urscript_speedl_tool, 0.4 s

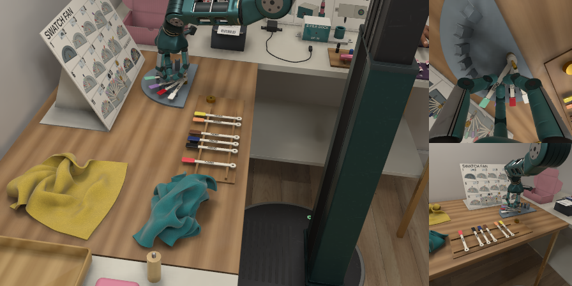R -86 722 1299, 0 100 0, 34 0 -94, 11, tips 0 -15 152, 12 7 152, -12 7 152. Base. Camera 766, 4 60 80, 100 -7 0

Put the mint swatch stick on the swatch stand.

speedl(in_tool([0.000, 0.000, 0.000, 0.00, 0.00, 0.00]), a=5)
rq_move(231)
set_thumb([0.000, -0.017, 0.006])
set_index([0.005, 0.013, 0.002])
set_middle([-0.005, 0.012, 0.004])
set_base([0.000, 0.000, 0.000])
